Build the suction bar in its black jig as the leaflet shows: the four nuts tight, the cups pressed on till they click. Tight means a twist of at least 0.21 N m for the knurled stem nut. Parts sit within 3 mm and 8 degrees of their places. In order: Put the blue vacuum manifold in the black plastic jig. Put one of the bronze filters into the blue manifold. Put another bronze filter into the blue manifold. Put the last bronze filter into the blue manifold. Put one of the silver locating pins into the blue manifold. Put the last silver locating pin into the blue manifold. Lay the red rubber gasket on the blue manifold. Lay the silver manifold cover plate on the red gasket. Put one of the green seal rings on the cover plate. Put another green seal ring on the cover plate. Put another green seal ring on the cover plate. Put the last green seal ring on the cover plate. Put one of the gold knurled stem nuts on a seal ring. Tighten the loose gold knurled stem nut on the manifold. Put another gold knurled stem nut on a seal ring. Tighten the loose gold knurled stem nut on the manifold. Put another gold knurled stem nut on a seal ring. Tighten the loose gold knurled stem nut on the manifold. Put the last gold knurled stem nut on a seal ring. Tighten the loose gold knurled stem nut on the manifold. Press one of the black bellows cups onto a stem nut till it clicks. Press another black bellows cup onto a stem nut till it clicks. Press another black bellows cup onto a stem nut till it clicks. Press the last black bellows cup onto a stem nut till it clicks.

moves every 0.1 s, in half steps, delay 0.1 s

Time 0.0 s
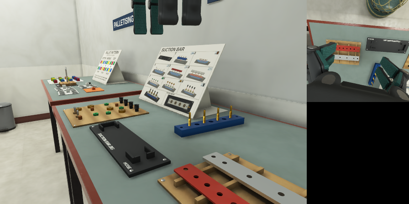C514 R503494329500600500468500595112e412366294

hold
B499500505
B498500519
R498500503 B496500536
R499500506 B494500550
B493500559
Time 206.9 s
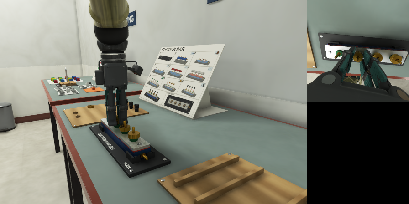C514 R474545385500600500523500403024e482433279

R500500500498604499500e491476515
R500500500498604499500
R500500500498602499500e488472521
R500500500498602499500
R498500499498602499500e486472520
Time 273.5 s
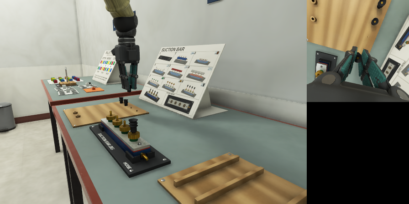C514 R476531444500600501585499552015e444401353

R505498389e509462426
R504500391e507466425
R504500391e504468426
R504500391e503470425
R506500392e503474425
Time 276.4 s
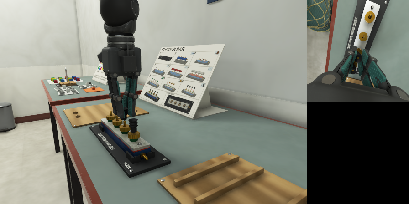C514 R481535374498600500585501552016e448385305

R499506502e504506500
R500508500e507508500
R500508500
hold
R500508500
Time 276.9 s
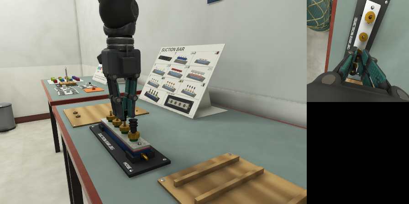C514 R481536374499600500585501552016e449386306

hold
hold
R500498500
R497490501
R495488504
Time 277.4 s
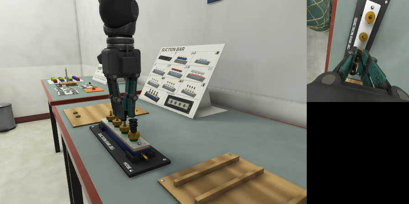C514 R481536374499600500585501552016e449386305

R491492507
R494498506
R498500503
hold
hold
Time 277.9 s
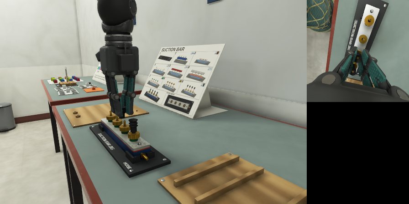C514 R480535375499600500585501552016e448385306

hold
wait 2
R505500496498500499500
R509502493499500497500
R506504494
R501506498
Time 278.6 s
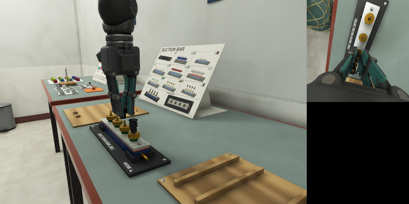C514 R481535374499600500585501552016e447384306

R500506500
R499506502
R499506502
R500508500
hold
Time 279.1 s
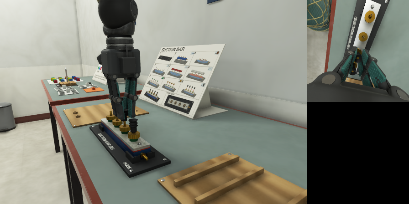C514 R481536374500600500585500552016e448385307

hold
R498498499
R497490501e497498494
R494488506e498496496
R490492508e496496502
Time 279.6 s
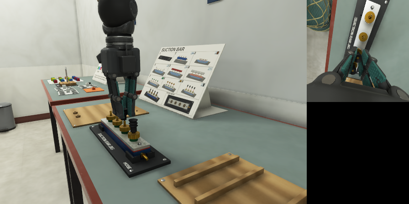C514 R481535374500600500585500552016e447384306

Re497498505
hold
hold
hold
hold
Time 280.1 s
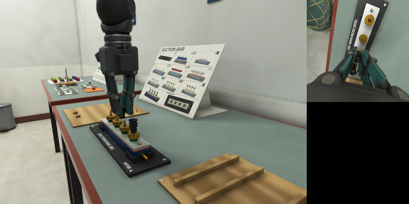C514 R480535375500600500585500552016e447384307

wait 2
R504500498
R509502493501500503500
R506504494
R502506497
R499506502
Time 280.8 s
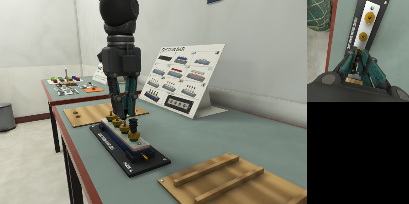C514 R481536374498600500585501552016e448385305

R498504503
R500506500
R501508498
hold
R500508500
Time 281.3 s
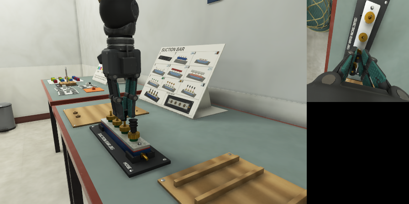C514 R481536374499600501585501552016e449385306

hold
hold
R498502499498500499500e500500500
R499496497499500497500
R501494498
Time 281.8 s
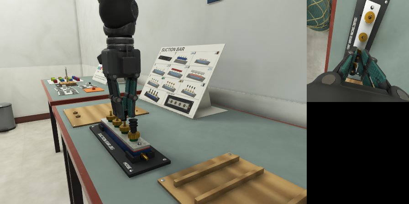C514 R481536374499600500585501552016e449385306

hold
hold
hold
hold
hold
hold
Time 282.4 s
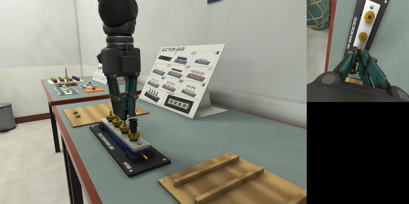C514 R481536374500600500585500552016e448385306

R500500500
R501502498
R501504498
R500504500
R499506502
R499508502
hold
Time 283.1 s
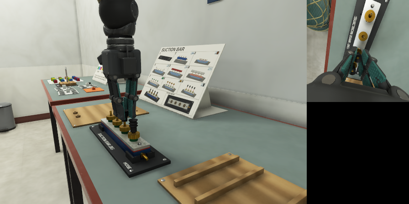C514 R481537374500600500585500552016e448385307

hold
hold
R498506499
R498512499
R499514502
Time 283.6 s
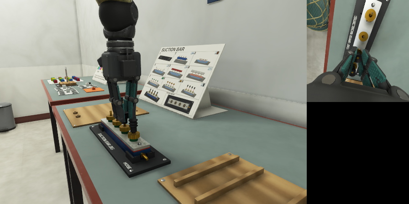C514 R481538374500600500585500552016e449386307

R499514502
hold
R499512502
hold
R499512502499500502500
hold
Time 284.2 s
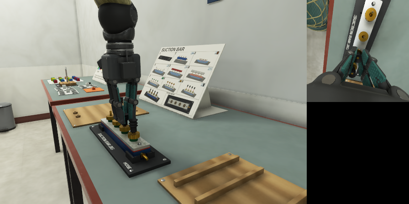C514 R481539374501600500585500552016e449386309

R499506502
R499500502499500502519
hold
hold
hold
R500496500
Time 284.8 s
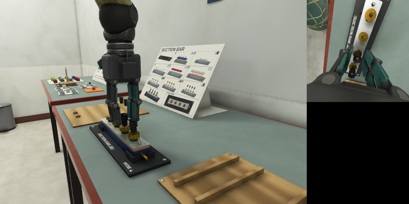C514 R481539374500600500585500552035e449386309

R500480500e496494484
R499460506e488486477
R495448532e482484494
R490450564e482488519
R487472590e491500550
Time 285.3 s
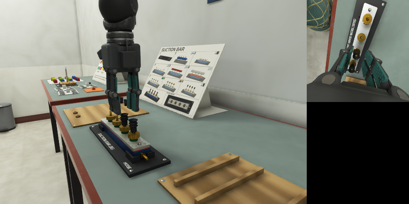C514 R481532377500600500585500552035e446384306

R487492601e498512571
R486500606e500520579
R485500607e498522578
R484500609e496524577
R485502607e497528575
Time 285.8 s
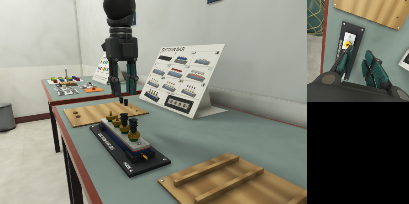C514 R477528404500600499585501552035e445387325

R487502608e496530574
R488500607e493530575
R485500607e489532573
R485500607e489536573
R486502606e488540572
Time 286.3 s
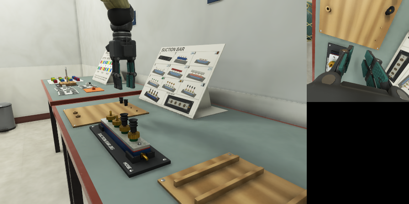C514 R474528434500600499585501552035e443395346

R486502606e486542571
R486502606e486546571
R485504605e484550570
R488526591e488556567
R492550572e494562561
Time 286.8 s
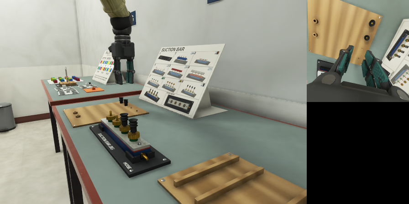C514 R469529467500600499585501552035e439412371

R495566544e500554544
R499570518e504544528
R501556503e507530516
R501538498
R500522500
